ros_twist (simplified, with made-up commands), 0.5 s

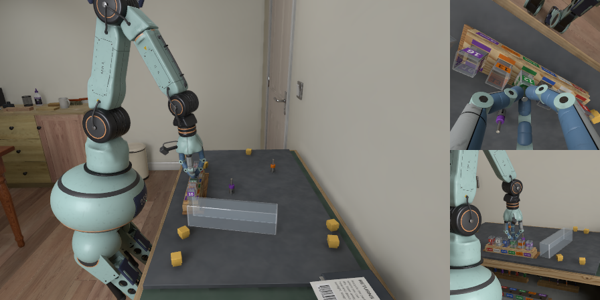R 275 -62 100, 6 7 -100, 0 100 7, 4, tips 0 -11 146, 9 4 146, -8 4 146. Base. Camera 392 -961 529, 0 93 -36, 100 0 -2

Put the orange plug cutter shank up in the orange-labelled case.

twist: {linear: {x: 0.040, y: 0.023, z: 0.031}, angular: {x: 0.00, y: 0.00, z: 0.00}}
gripper: {position: 0.012}
thumb: {thumb_x: 0.000, thumb_y: -0.008, thumb_z: -0.001}
index: {index_x: 0.010, index_y: 0.004, index_z: 0.001}
middle: {middle_x: -0.011, middle_y: 0.005, middle_z: 0.000}
cmd_vel: {linear: {x: 0.000, y: 0.000}, angular: {z: 0.000}}
